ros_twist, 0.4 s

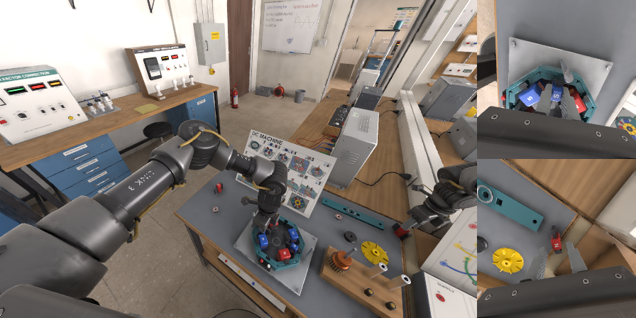R 571 -596 81, 0 0 -100, 37 -93 0, 38. L 461 -23 69, 0 0 -100, 91 -40 0, 18. Base. Camera 134 16 692, 75 15 -65, 19 -98 0

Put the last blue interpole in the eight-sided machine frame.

right_twist: {linear: {x: 0.000, y: 0.000, z: 0.000}, angular: {x: 0.00, y: 0.00, z: 0.00}}
right_gripper: {position: 0.038}
left_twist: {linear: {x: 0.000, y: 0.000, z: -0.018}, angular: {x: 0.00, y: 0.00, z: 0.00}}
left_gripper: {position: 0.000}
cmd_vel: {linear: {x: 0.000, y: 0.000}, angular: {z: 0.000}}
